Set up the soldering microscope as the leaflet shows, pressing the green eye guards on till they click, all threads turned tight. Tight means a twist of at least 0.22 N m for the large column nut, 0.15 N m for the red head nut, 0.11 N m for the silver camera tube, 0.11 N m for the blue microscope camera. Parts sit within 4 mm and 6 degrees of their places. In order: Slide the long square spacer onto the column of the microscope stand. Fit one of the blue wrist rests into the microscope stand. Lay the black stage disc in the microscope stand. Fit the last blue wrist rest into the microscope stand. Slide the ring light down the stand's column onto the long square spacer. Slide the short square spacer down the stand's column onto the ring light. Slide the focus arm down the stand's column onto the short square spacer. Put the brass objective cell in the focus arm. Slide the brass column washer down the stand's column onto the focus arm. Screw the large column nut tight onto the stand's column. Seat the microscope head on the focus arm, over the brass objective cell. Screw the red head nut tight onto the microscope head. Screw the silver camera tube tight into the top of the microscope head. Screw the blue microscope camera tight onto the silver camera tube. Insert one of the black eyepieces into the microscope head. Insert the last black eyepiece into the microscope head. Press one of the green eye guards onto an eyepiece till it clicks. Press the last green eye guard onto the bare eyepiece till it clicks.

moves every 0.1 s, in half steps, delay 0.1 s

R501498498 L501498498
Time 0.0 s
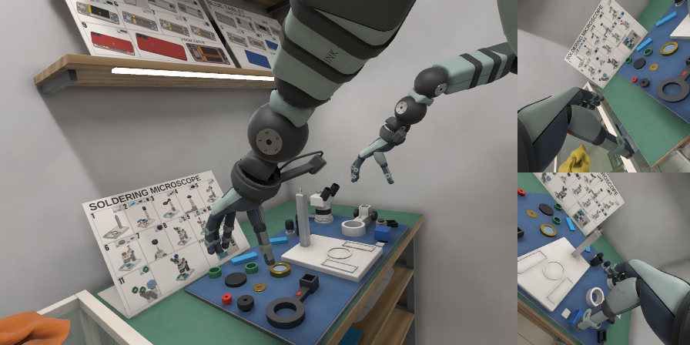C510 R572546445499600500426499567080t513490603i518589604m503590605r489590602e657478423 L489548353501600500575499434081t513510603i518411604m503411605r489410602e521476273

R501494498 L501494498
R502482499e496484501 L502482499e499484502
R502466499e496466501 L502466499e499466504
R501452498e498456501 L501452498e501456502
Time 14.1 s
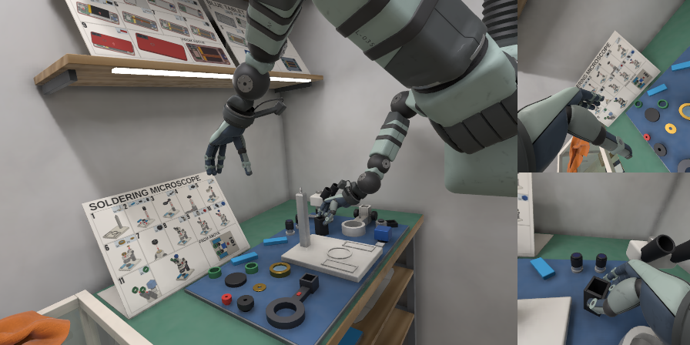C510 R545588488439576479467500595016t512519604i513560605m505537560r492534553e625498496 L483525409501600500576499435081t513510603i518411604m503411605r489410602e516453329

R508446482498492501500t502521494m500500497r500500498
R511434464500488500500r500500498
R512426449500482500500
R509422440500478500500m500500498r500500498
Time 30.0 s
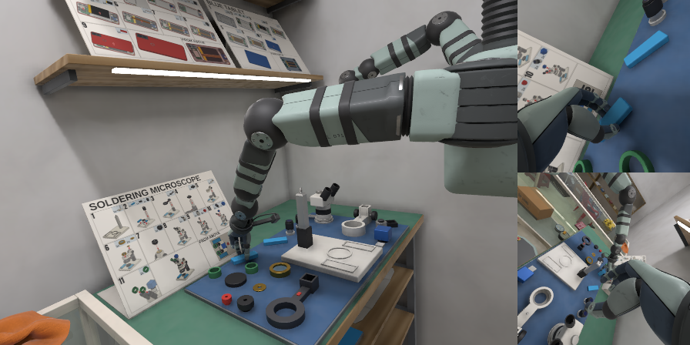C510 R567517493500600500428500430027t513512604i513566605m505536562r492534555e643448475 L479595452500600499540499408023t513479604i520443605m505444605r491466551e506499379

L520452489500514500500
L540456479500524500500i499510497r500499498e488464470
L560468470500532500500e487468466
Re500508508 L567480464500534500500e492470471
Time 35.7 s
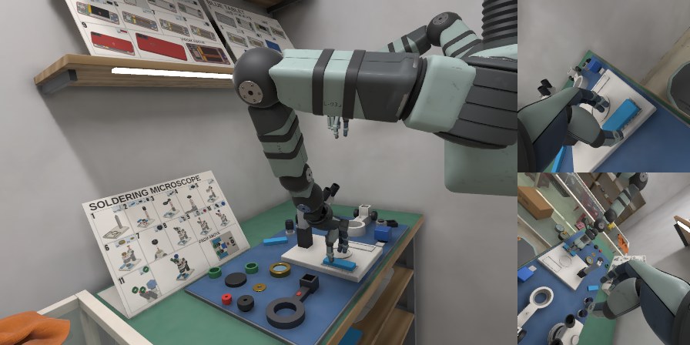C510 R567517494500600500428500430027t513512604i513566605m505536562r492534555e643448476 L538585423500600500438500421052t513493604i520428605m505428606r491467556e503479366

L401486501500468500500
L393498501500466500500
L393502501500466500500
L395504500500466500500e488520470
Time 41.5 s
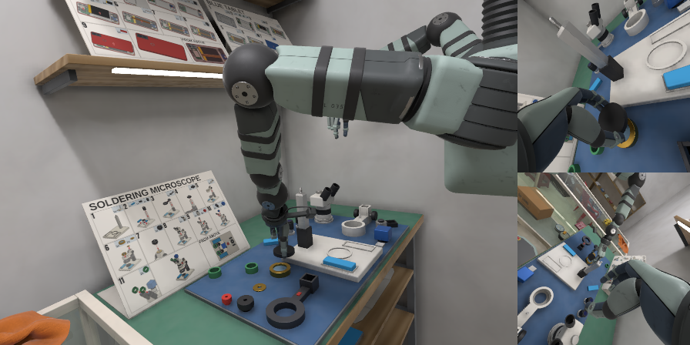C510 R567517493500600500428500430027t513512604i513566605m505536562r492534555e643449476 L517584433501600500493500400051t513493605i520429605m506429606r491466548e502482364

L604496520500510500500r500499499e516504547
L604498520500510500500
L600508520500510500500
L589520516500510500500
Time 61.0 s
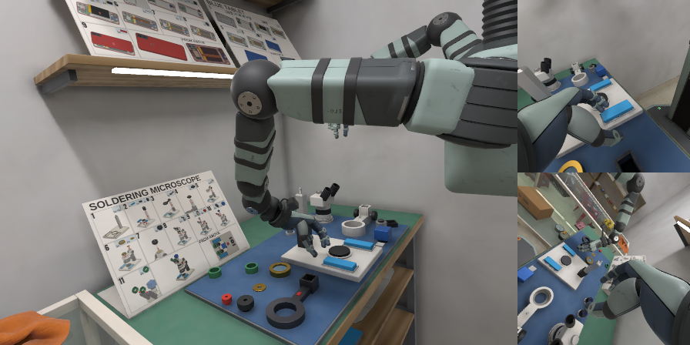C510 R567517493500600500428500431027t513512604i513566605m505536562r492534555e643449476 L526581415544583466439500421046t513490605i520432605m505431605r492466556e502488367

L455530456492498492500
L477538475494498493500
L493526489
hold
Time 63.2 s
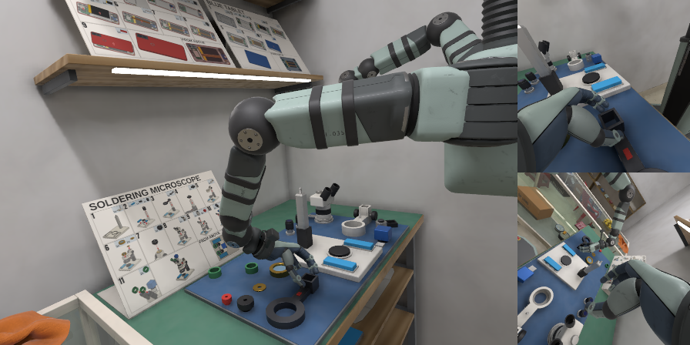C510 R567517494500600500428500431027t513512604i513566605m505536562r492534555e643449476 L520595409549579463440500420046t513490605i520432605m505431605r492466556e500502367

hold
hold
Lt500497500i500502500m500502500
Lt500494500i500505500m500505500
Lt500494500m500505500
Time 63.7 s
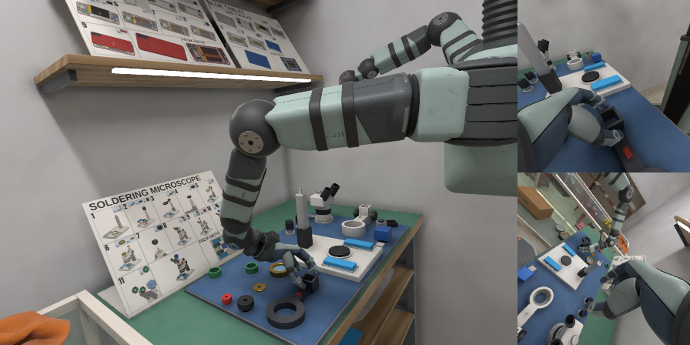C510 R567517493500600500428500430027t513512604i513566605m505536562r492534555e643449476 L519595409549579463440500420039t513486605i520435605m505434605r492466556e500502367

Lt500495500i500505500m500505500
Lt500496500i500505500m500505500
Lt500496500i500505500m500505500
Lt500501500i500501500m500505500
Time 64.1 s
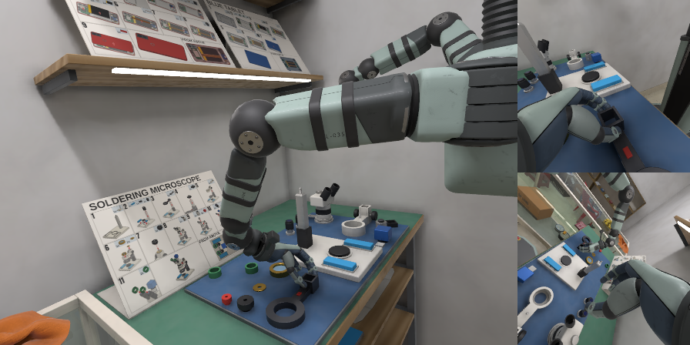C510 R567517493500600500428500431027t513512604i513566605m505536562r492534555e643449476 L520595409549579463440500420032t513484605i520439606m505440606r492466556e500502367

Lt500494499i500503499m500502499
Lt501482495i499508498m500506497r500500498
Lt502472491i499512497m500511496
Lt503472491i498513497m500512496r500500497
Li498515496m499514495
Lt503473491m499514495r500500498
Lr500500498
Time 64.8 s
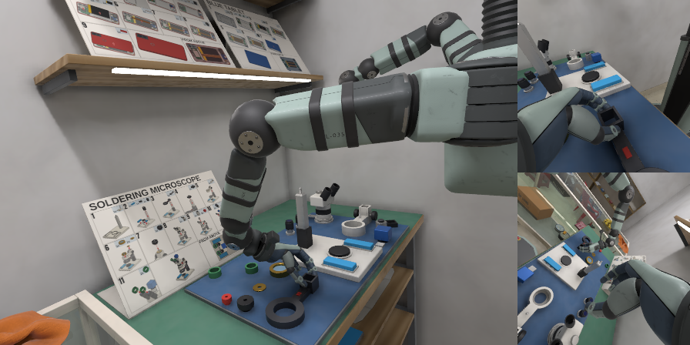C510 R567517493500600500428500430027t513512604i513566605m505536562r492534555e643449476 L520595409549579463440500420028t513481604i519440605m505440605r492466552e500502367

Lt503472490r500500498
hold
Lr500500498
L501496498
L501486498
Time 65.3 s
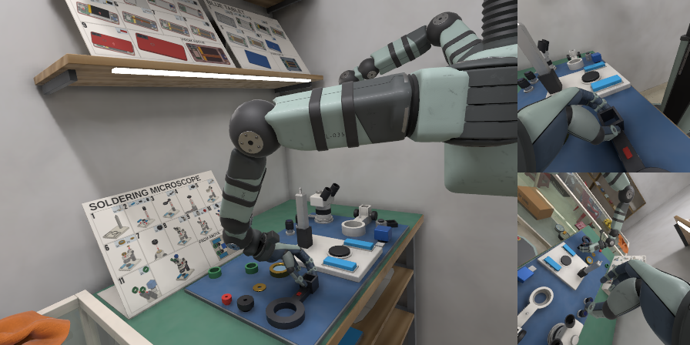C510 R567517493500600500428500430027t513512604i513566605m505536562r492534555e643449476 L520595409549579463440500420028t513481604i519440605m505440605r492466549e500502367

L502474499r500499498
L501460502500494500500
L501448504500486500500
L501442510501476502500e491460459
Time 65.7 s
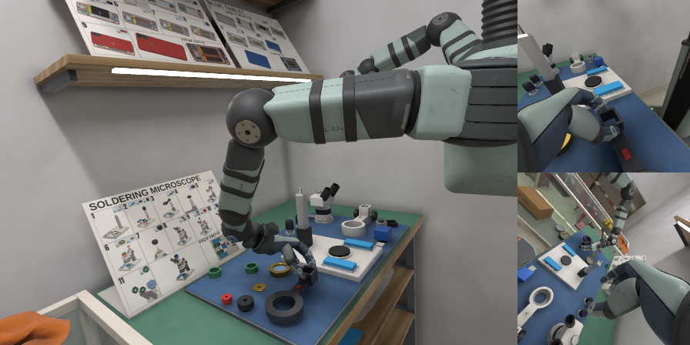C510 R567517494500600500428500430027t513512604i513566605m505536562r492534555e643449476 L519587409550579466444500417028t511481604i519441605m505440605r492465547e500495364

L503444518498468501500t505472490r500499499e492466454
L505446526498466501500e495472456
L504448530500464500500e496476462
L504450532500464500500
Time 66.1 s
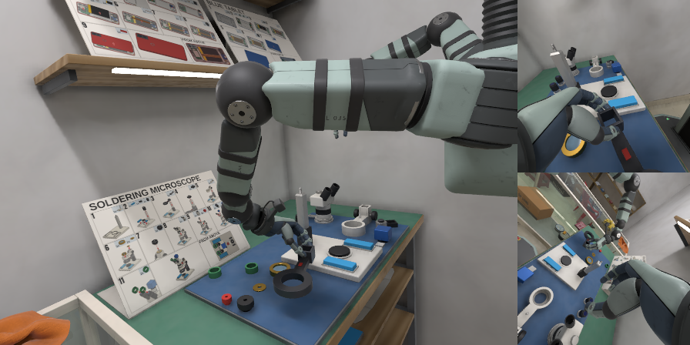C510 R567517493500600500428500430027t513512604i513566605m505536562r492534555e643449476 L520576415557579479466500406028t511481604i519441605m505440605r492464547e498488354

L505452534500464500500
L505454536500464500500
L507456535500464500500
L507454535500464500500
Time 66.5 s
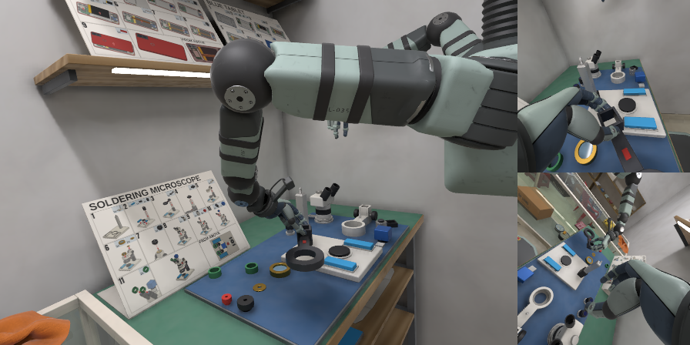C510 R567517493500600500428500430027t513512604i513566605m505536562r492534555e643449476 L521566424561579495493500400028t511481604i519441605m505440605r492464547e499483347

L505454536498462501500
L508456537498462501500
L508458537500464500500
L508456537500464500500
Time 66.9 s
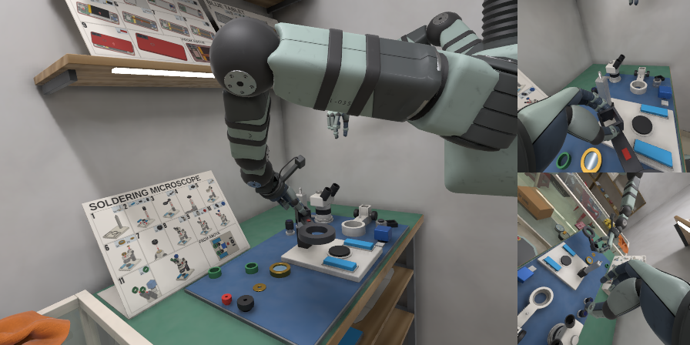C510 R567517493500600500428500430027t513512604i513566605m505536562r492534555e643449476 L522556434559579514524499403028t511481604i519441605m505440605r492464547e500478344

L508456537500464500500
L508456539500464500500
L508458539500464500500
L508458539500464500500t506472490
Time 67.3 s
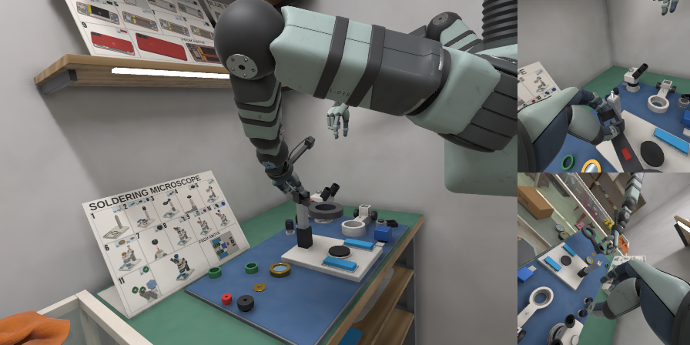C510 R567517493500600500428500430027t513512604i513566605m505536562r492534555e643449476 L523547443553579530549500413028t512481604i519441605m505440605r492464547e502472347

L509458541500464500500e515472533
L509462543498464501500
L509470543498464501500
L508492539500468500500
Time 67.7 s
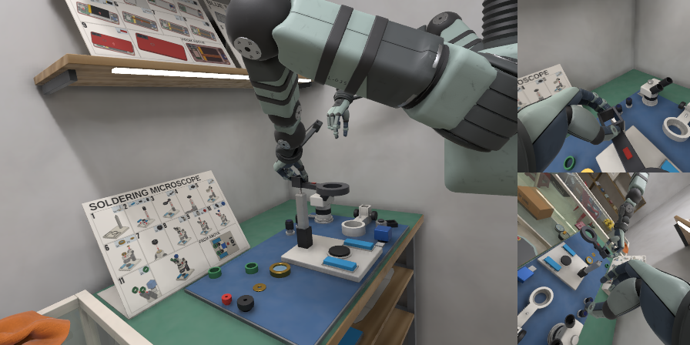C510 R567517493500600500428500430027t513512604i513566605m505536562r492534555e643448476 L524540452544580541568499427028t513481604i519441605m505440605r492464547e507465356

L508516531500474500500
L505530517499484498500
L501532504
L499522496
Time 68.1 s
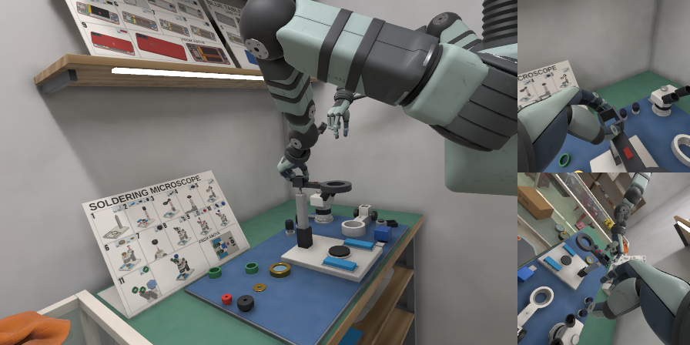C510 R567518494500600500428500430027t513512604i513566605m505536562r492534555e643448476 L525546458539580546577499436028t513481604i519441605m505441605r492464546e508466364

hold
hold
hold
hold
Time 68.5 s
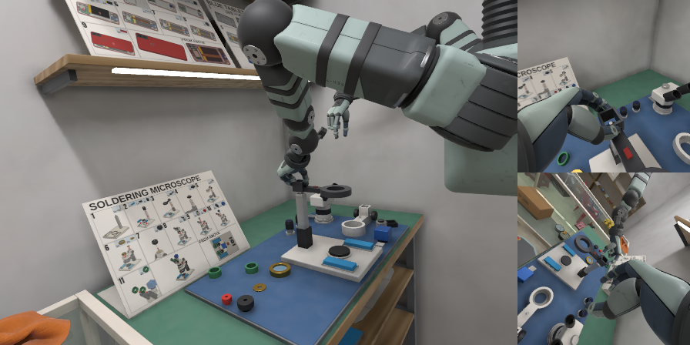C510 R567517493500600500428500430027t513512604i513566605m505536562r492534555e643448476 L525547457539580546577499436028t513481604i519441605m505441605r492464546e508467365

hold
hold
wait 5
L499500496
L499504496499502496500
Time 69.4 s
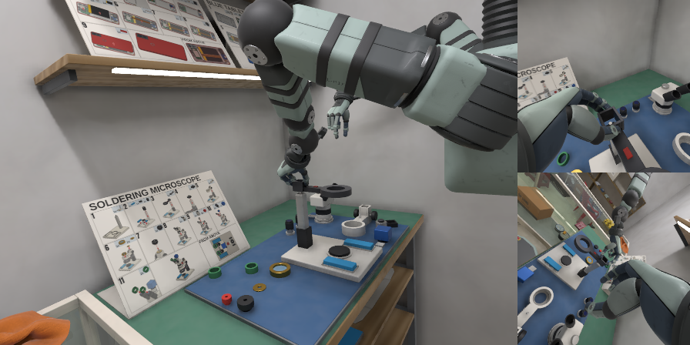C510 R567517494500600500428500430027t513512604i513566605m505536562r492534555e643448476 L525547457539580546577499436028t513481604i519441605m505441605r492464546e508467365

L499506496
L499506498499502496500
L499506498
L501508498
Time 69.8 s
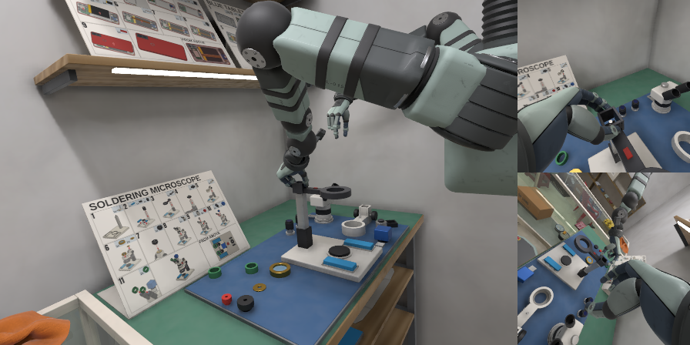C510 R567517494500600500428500430027t513512604i513566605m505536562r492534555e643448476 L525549457542579545576497435028t513481604i519441605m505441605r492464546e507469365

L501508496
L501508496
L501506498
L501508498
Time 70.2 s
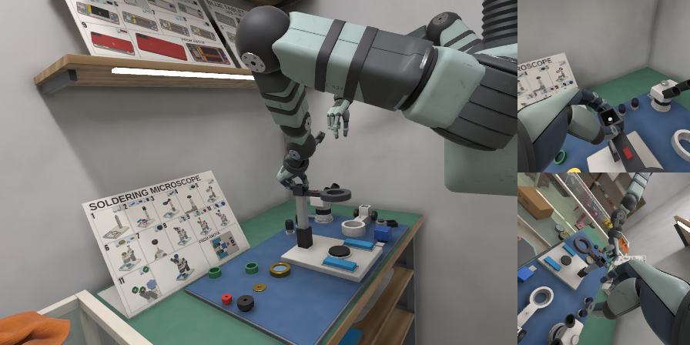C510 R567517494500600500428500430027t513512604i513566605m505536562r492534555e643448476 L525550457542579545576497435028t513481604i519441605m505441605r492464546e507470365

L499508498
L499508496
hold
L501500498
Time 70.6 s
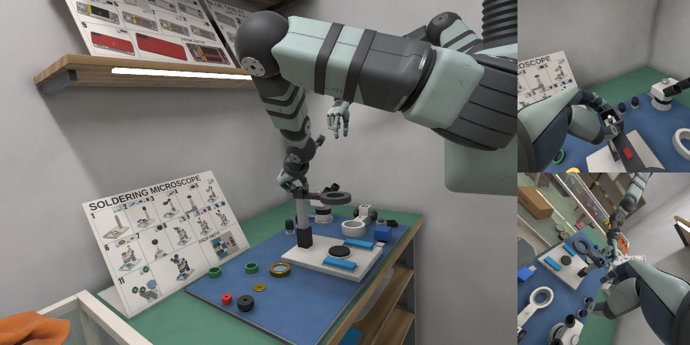C510 R567517494500600500428500430027t513512604i513566605m505536562r492534555e643448476 L525553457542579545576497435028t513481604i519441605m505441605r492464546e506471366

hold
Lt503472490i499513497m500512496
hold
L501502496
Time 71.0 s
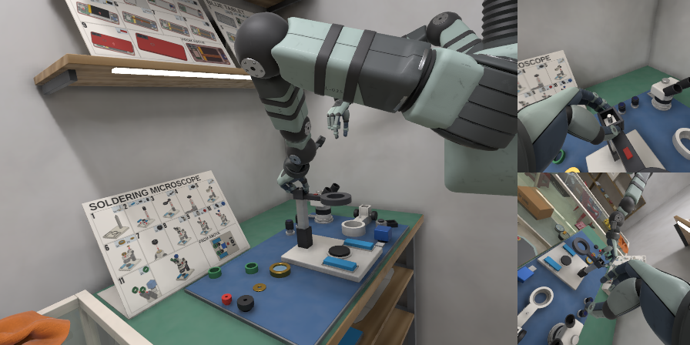C510 R567517494500600500428500430027t513512604i513566605m505536562r492534555e643448476 L525553457542579545576497435028t512481604i520441605m505440605r492464546e506471366

L501512496
L499526498
L501540498
L501548498
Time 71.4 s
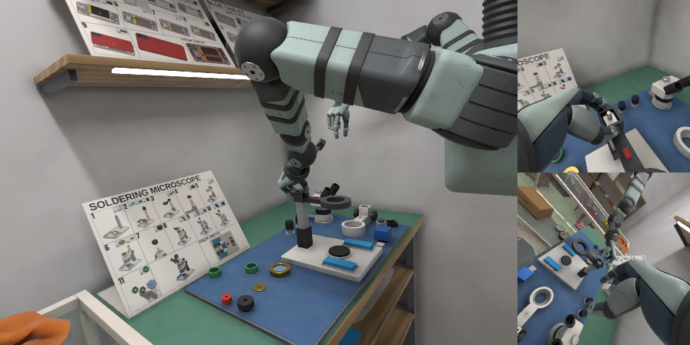C510 R567517493500600500428500430027t513512604i513566605m505536562r492534555e643448476 L525557457542579545576497435028t512481604i520441605m506440605r492464546e506475368

L501552498
L501554498
L501554498
L501546498
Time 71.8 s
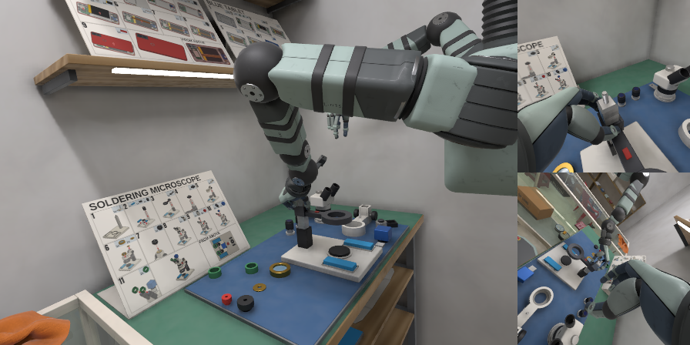C510 R567517494500600500428500430027t513512604i513566605m505536562r492534555e643448476 L525570457542579545576497435028t512481604i520441605m506440605r492464546e504484371

L501532498
L501518498
L501508498
Lt505472490i499514496m499513496
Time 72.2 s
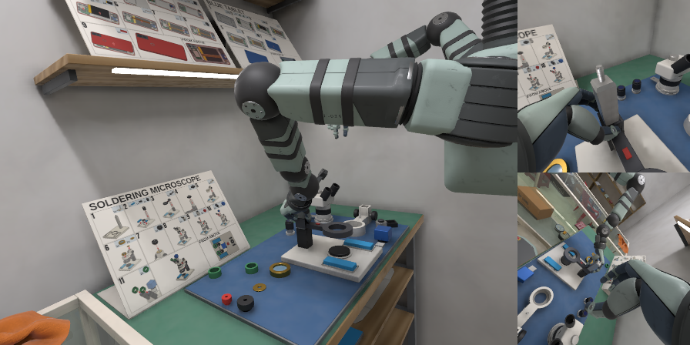C510 R567517493500600500428500430027t513512604i513566605m505536562r492534555e643448476 L525575457541579545576497435028t512481604i520441605m506440605r492464546e504488373

hold
hold
L501498498502500499500t502485496i499507498m500507498
Lt499500500i499500500m501500500
Li500499500m500499500
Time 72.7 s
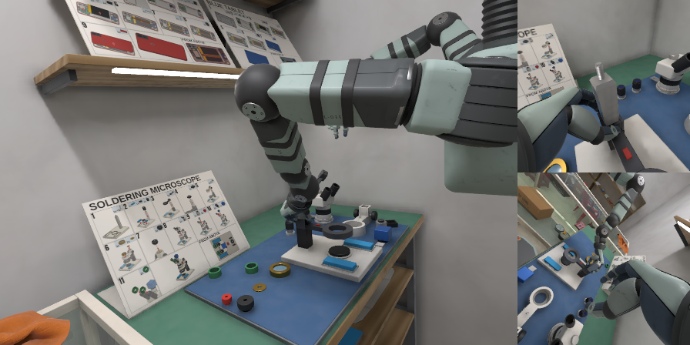C510 R567517493500600500428500430027t513512604i513566605m505536562r492534555e643448476 L525575457541579546576498435029t513482604i520440605m505440605r492464546e504488372

Lt500500499i500499500
Lt500500499i500499500m500499500
Lt500501500i500499500m500499500
Lt500505500i500495500m500495500
Lt501506500i500493500m500493500r500501504
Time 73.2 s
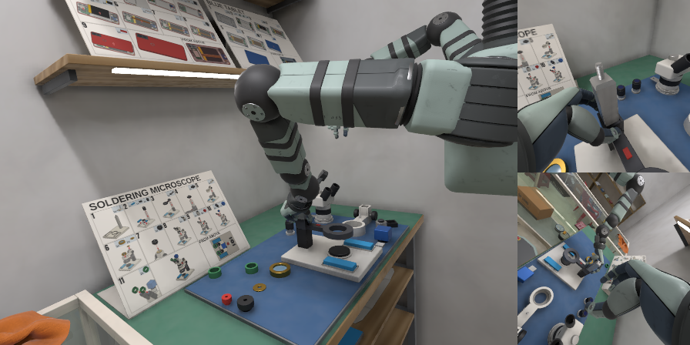C510 R567517494500600500428500431027t513512604i513566605m505536562r492534555e643448476 L525575457542579545576497435038t512486604i520436605m505435605r492464547e504488372

Lt501504500i500496500m500495500r500502506
Lm500499500r500502507
Lt500499500
Lt500499500r500500503
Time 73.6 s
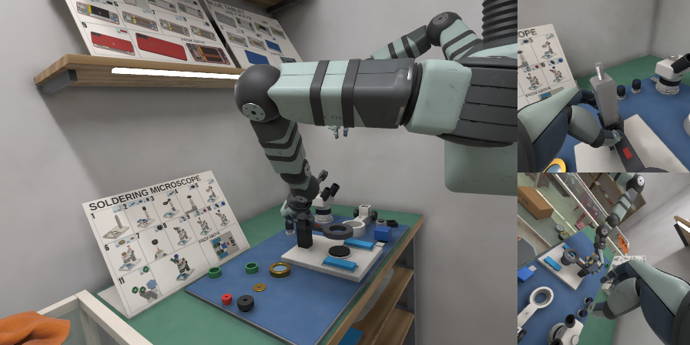C510 R567517494500600500428500431027t513512604i513566605m505536562r492534555e643448476 L525575457542579545576497435044t513489604i520433605m505433605r492466554e504488372

Lm500501500
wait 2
R513496495500496500500t500498500i500502500 L493484489e494498483
R528502495500492500500 L487470481500502500500e493482473
R539530492500486500500 L481460474497508503500e495466466
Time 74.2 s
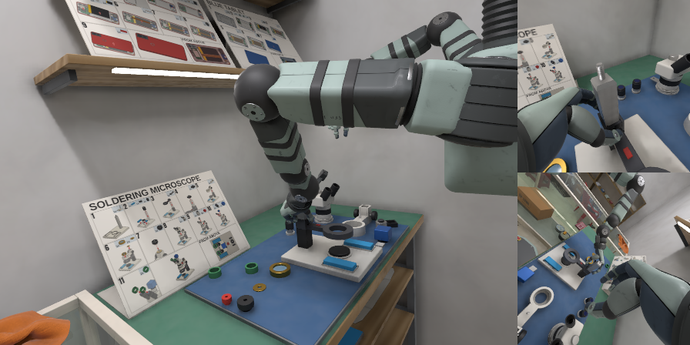C510 R568517493500600500429500429028t513511604i513567605m505536562r492534555e645448475 L524573456542579545576497435042t513488604i520433605m505433605r492466555e503486369

R546564492500480500500 L478454473495516505500
R548582494500476500500 L478454473494526508500
R546586494500476500500 L478456473490532511500
R546588492500476500500 L480458470491532513500
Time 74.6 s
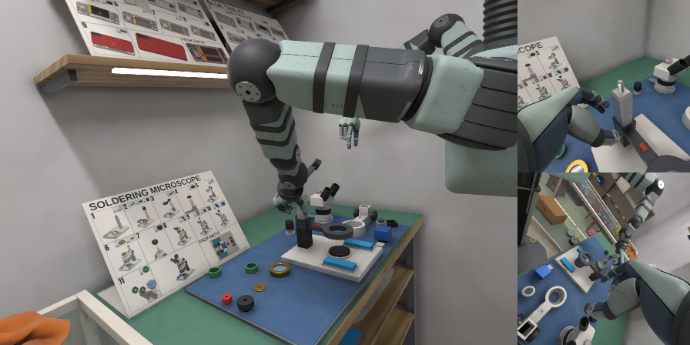C510 R579534492500600500443500418029t512510604i513568605m505536562r492534555e644451478 L519563449544583534563497423042t513488604i520433605m505433605r492466555e503477361

R547586492502478499500 L482458470493532512500
R547584492502478499500 L484458469493534512500
R546586492500476500500 L484458469493534514500
R546588494500476500500 L484460469493532514500
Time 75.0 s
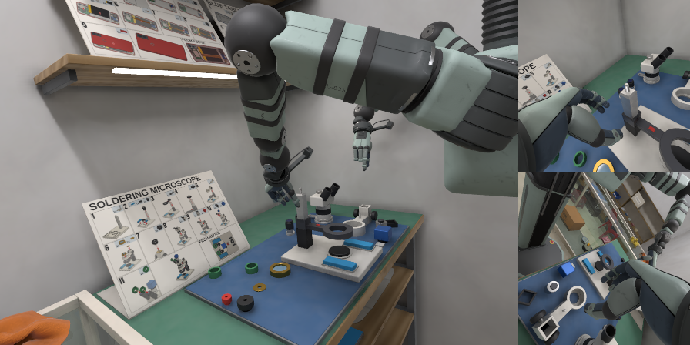C510 R588551491500600500456500410029t512510604i513568605m505536562r492534555e638456482 L515555444543588520545498411042t513488604i520433605m505433605r492466555e505469354

R546586494500476500500 L486460469495532514500
R546586494502476499500 L486458469495534514500
R544586493502478499500 L486458469495534514500
R540588494502478499500e466558527 L488460468498532515500
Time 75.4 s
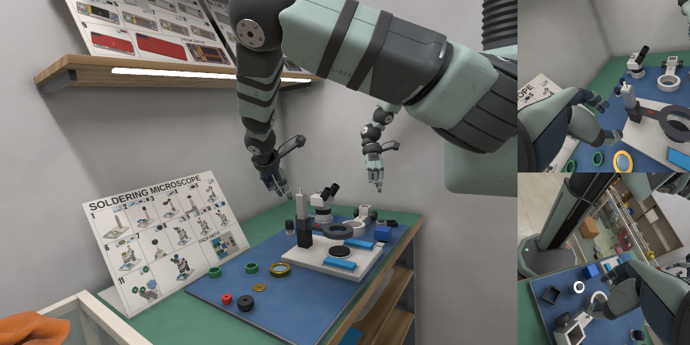C510 R599573490500600501475501403029t512510604i513568605m505536562r492534555e629464487 L511546436536593505519498402042t513488604i520433605m505433605r492466555e508462349

R534586495500478500500 L489460466500532515500
R524574496500482500500 L487460466500534515500
R514556496500488500500 L488460468500534515500
R505530497 L487460466502532514500
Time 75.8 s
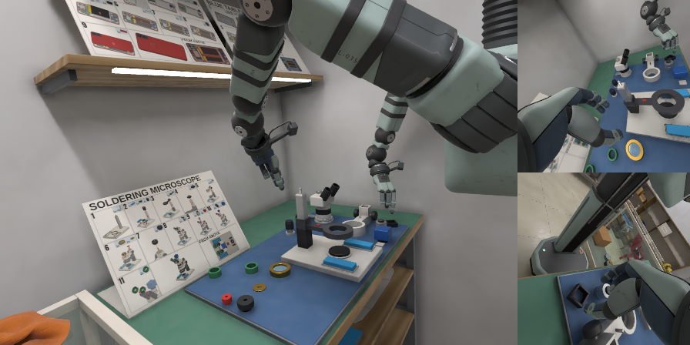C510 R604589490501600500488500401029t512510604i513568605m505536562r492534555e623477491 L508537429525597498494499400042t513488604i520433605m505433605r492466555e511457345

R503508497 L487460466502532514500
L487460464504534514500
L487460464504534514500
L485462465505532513500
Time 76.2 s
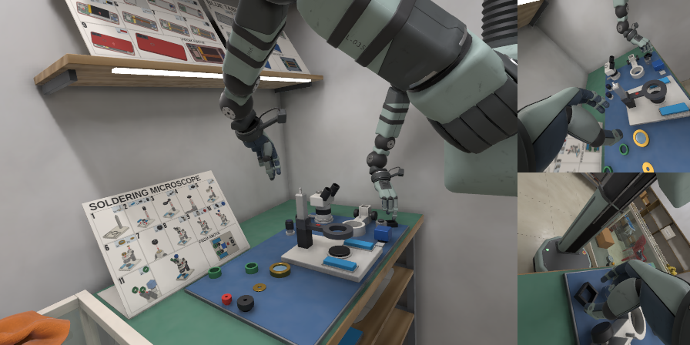C510 R605590490500600500489500401029t512510604i513568605m505536562r492534555e622478492 L505529422514599495470500405042t513488604i520433605m505433605r492466555e515452341

L483462467505532513500
L481464466505532513500
L481466466507532513500
L481470468506524509500
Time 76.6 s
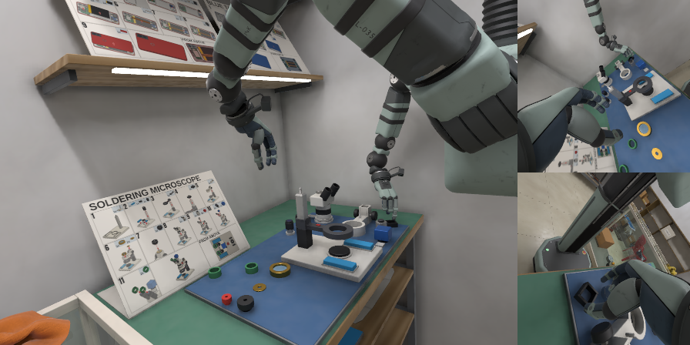C510 R605590490500600500489500401029t512510604i513568605m505536562r492534555e622478491 L500521415504600498448500415042t513488604i520433605m505433605r492466555e518449337

L482476470503516505500
L489486482501508504500
hold
hold
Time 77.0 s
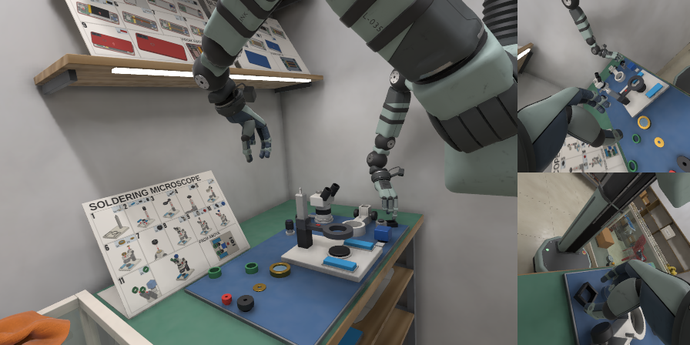C510 R604590489500600500489500401029t512510604i513568605m505536562r492534555e622478491 L497518411501600500442500419042t513488604i520433605m505433605r492466555e519448335

hold
hold
hold
R500500500 L503500497
hold
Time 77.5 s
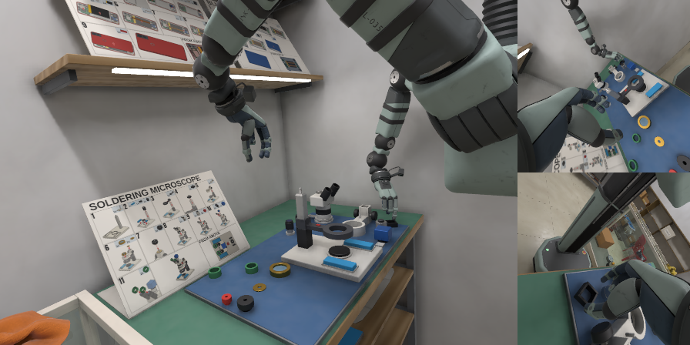C510 R605590490500600500489500401029t512510604i513568605m505536562r492534555e622478492 L497518412501600499442500419042t513488604i520433605m505433605r492466555e519448335

R500498500
hold
hold
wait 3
R504516499502500499500
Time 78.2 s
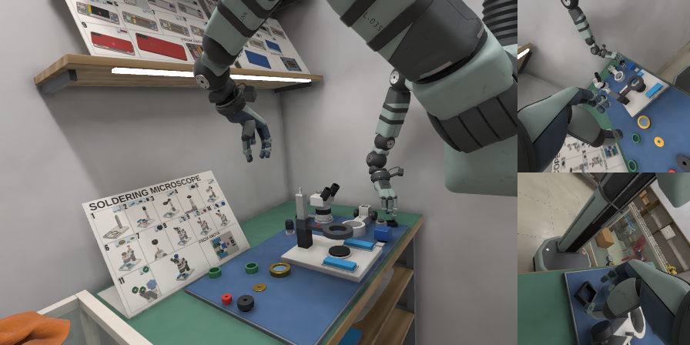C510 R604590490500600500489500401029t512510604i513568605m505536562r492534555e622478492 L497518412501600499442500419042t513488604i520433605m505433605r492466555e519448335

R504532499
R503532497
R501524498
R502514499
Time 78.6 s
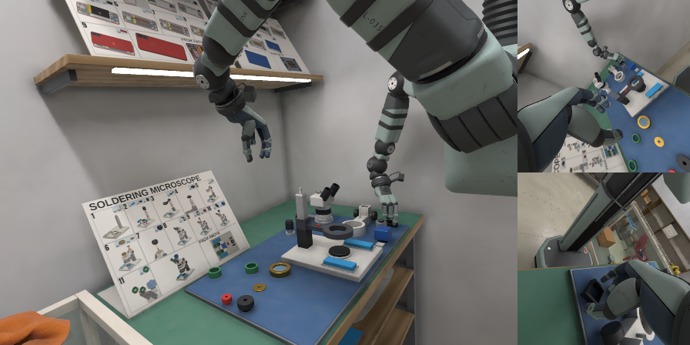C510 R605597490501600501489501401029t512510604i513568605m505536562r492534555e621483493 L497518412501600499442500419042t513488604i520433605m505433605r492466555e519448335

hold
R501498498501498502500
hold
hold
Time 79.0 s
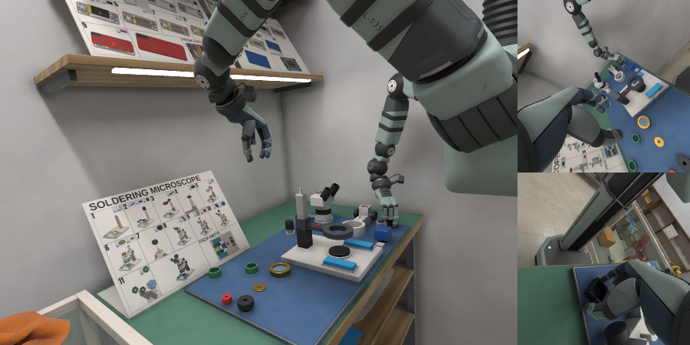C510 R605597490500600501489501401029t512510604i513568605m505536562r492534555e621484493 L497518412501600499442500419042t513488604i520433605m505433605r492466555e519448335

Rt500502500i500498500
Rt500506500i500495500
hold
Rt500505500i500495500
Rt500504500i500495500
Rt500504500i500495500
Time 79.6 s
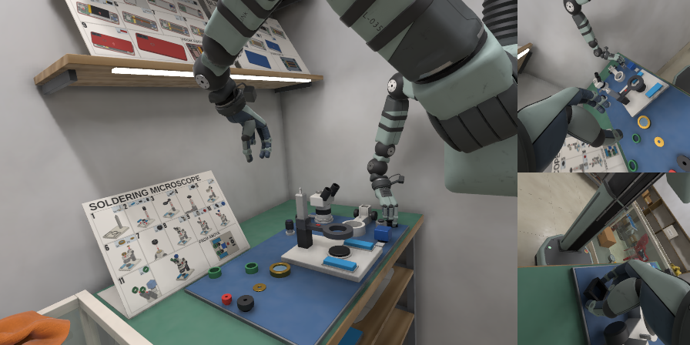C510 R605597490500600501489501401019t513517604i513561606m505536562r492534555e621484493 L497518412501600499442500419042t513488604i520433605m505433605r492466555e519448335

Rt500501500i500497500
Rt500504499i500495499
Rt501510498i501490498m500500498r500500498
Rt501514497i501486496m500500497
R501498498r500500497
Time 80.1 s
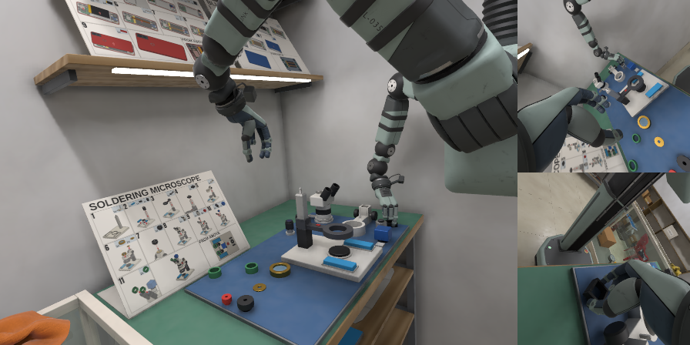C510 R605597490500600501489501401017t513518604i513560605m505536561r492534554e621484493 L497518412501600499442500419042t513488604i520433605m505433605r492466555e519448335

R499486498t501515497i502486497m500500497
R499472498500502500500r500500498
R495460495500510500500m500500497r500500498
R490454492500518500500r500500498
